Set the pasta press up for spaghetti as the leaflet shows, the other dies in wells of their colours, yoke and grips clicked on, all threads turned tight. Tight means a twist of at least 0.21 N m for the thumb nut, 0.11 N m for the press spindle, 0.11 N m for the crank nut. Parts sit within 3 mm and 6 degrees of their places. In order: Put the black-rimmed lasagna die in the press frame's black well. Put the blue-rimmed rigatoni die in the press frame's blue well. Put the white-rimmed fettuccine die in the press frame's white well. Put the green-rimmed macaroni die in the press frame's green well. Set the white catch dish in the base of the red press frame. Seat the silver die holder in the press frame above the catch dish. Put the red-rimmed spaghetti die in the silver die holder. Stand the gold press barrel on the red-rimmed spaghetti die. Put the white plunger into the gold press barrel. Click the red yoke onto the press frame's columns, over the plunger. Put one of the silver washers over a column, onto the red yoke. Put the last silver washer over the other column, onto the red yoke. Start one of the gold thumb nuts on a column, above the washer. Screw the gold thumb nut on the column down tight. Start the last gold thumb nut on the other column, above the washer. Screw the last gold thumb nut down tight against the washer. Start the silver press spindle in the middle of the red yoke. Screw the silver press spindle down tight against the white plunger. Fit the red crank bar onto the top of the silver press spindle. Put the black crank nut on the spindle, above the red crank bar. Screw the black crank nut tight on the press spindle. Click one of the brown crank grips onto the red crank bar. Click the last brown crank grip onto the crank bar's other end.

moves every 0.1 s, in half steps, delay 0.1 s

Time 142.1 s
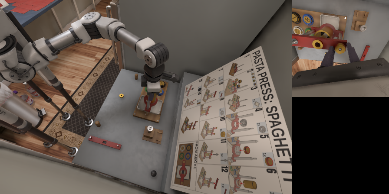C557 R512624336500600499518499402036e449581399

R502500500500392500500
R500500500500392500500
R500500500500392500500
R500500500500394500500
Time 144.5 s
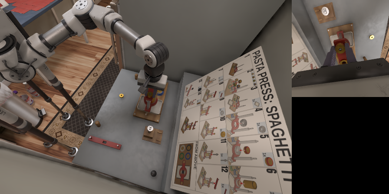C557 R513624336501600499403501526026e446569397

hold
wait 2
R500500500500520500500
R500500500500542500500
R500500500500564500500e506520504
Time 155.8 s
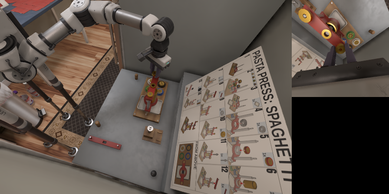C557 R519618363500600500431501573026e440571406

R514508512
R512510510
R508510506
R502510502
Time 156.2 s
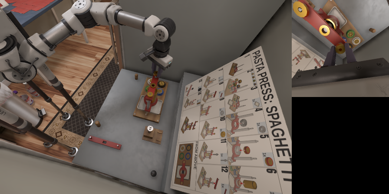C557 R521620365500600499431501573026e441573406

R500512500
R500512500
R500514500
R500510500
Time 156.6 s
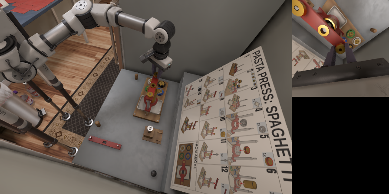C557 R521623365500600500431501573026e441574406

R500506500
R500506500
hold
hold
R500500500
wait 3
R500504500500518500500
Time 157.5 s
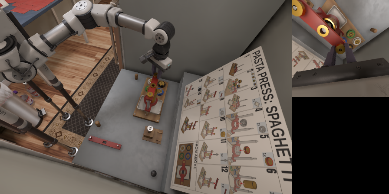C557 R521623365501600500432501573025e441574406

R500506500500542500500
R500506500500566500500
R500506500500586500500
R500506500500598500500
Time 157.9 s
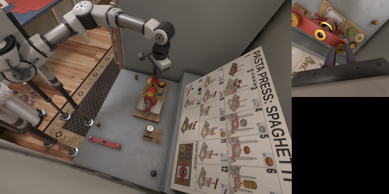C557 R521623365501600500455501589025e442575407

R500506500500606502500
R500506500500610502500
R500506500500610500500
R500506500500610500500
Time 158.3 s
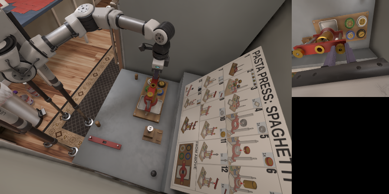C557 R521623365501600500530500596025e442578407

R500506498500610500500
R500506498500610500500
R500506498500610500500
R500506498500610500500
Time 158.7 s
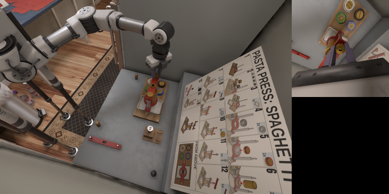C557 R521623366501600499590499544025e442581408

R500506498500610500500
R500506498500610500500
R500506498502610500500
R500506498500610500500
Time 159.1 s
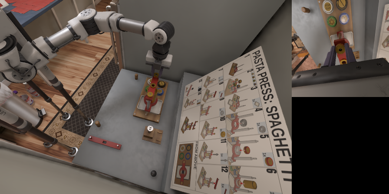C557 R522623366501600499594498465025e443583408

R500506496500610500500
R500506496500610500500
R500506496500608500500
R500506496500598502500
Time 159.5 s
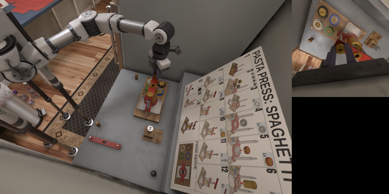C557 R522623366502600499538498408025e444585408

R500506498500586502511
R500506498500564500500
R500506498500540500500
R500506498500502500500
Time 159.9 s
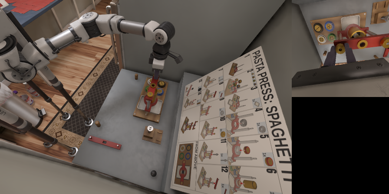C557 R522623366501600499477499403025e444586408

R500504498500464500500
R500500500500432500500
R500498502500410500500e500500500
R500500502500396500500
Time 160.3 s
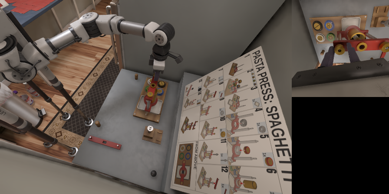C557 R522624365501600499498499400036e444586408

R500500500500388500500
R500498500500384500500
R498498500500384500500
R498500500500386500500
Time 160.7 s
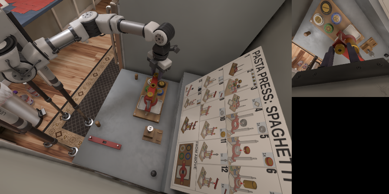C557 R522624365501600499572499431036e444585408

R500500500500386500500
R500500500500384500500
R500500500500384500500
R500500500500384500500
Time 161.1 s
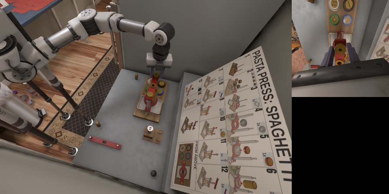C557 R522624365501600500599499510036e443582408

R500498500500384500500
R500498500500384500500
R500500500500384500500
R500500500500386498500
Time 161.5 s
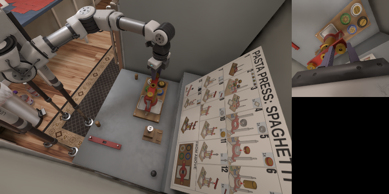C557 R521624365500600499556500583036e443580407

R500500502500386498500
R500498502500384500500
R500498500500384500500
R500500498500384500500
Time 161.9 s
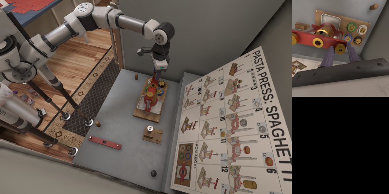C557 R521624365501600499473501596036e442576407

R500500500500384500500
R500500500500386500500
R500500500500386500500
R500500500500384500500
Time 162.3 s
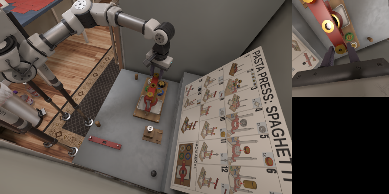C557 R522624365501600499409501541036e441572406

R500500500500386500500
R500498500500396500500
R500500502500412500480
R500500502500434500500
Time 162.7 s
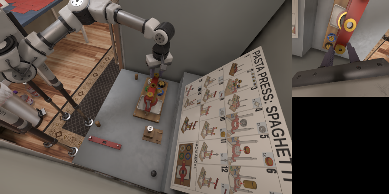C557 R521624365501600499408500460036e440568405

R500500500500456500500
R500498500500478500500
R500500500
hold
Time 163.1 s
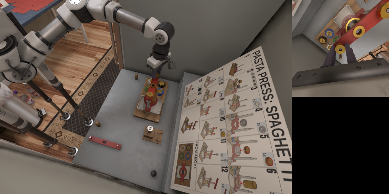C557 R521624365501600499428500430027e439566404

hold
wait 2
R500500500500520500500
R500500500500544500500
R500500500500570500500
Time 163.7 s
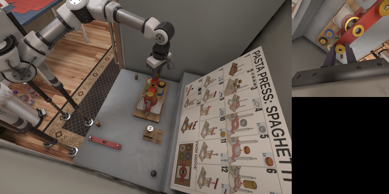C557 R521624365501600499422500438027e439566404

R500500500500590500500
R500500500500604500500e506526510
R500500500500610500500
R500500498500614500500
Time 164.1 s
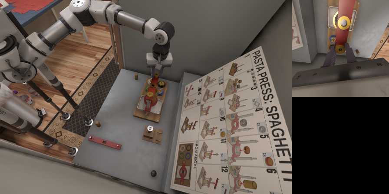C557 R522624365501600499400501503027e440570405

R500500498500614500500
R500500498500614500500
R498500498500616500500
R498500498500616500500
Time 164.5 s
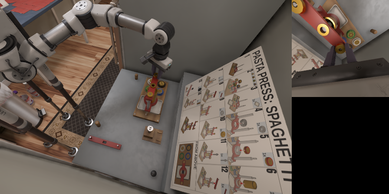C557 R522624365501600499437501577027e441574407

R498500498500614502500
R498500498500614502500
R498500498500616500500
R498500498500616500500
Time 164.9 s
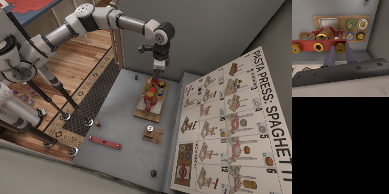C557 R522624365501600499518500598027e442578407

R498500498500614502500
R498500498500614502500
R498500500500614500500
R498500500500616500500
